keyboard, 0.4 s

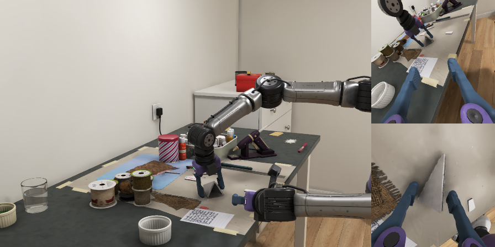R 79 524 1314, 16 95 28, 91 -25 34, 61. L 165 444 1018, -17 36 92, 98 16 12, 60. Camera 550, 0 22 98, 100 2 0

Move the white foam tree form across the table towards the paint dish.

R> x7
